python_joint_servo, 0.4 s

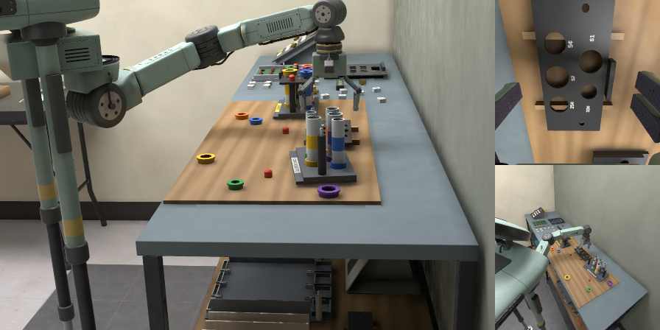R joints -21 104 79 77 78 103 66, 773 -190 85, -1 0 -100, -82 57 0, 120. Torso joints 572. Base. Camera -180 -1604 502, 43 85 -31, 89 -46 -5
arm.servo_j([-0.359, 1.810, 1.386, 1.340, 1.370, 1.804, 1.148])
arm.gripper.move(0.120)
torso.move(0.572)
base.move(0.000, 0.000, 0.000)

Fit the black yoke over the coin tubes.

arm.servo_j([-0.373, 1.795, 1.399, 1.345, 1.385, 1.788, 1.163])
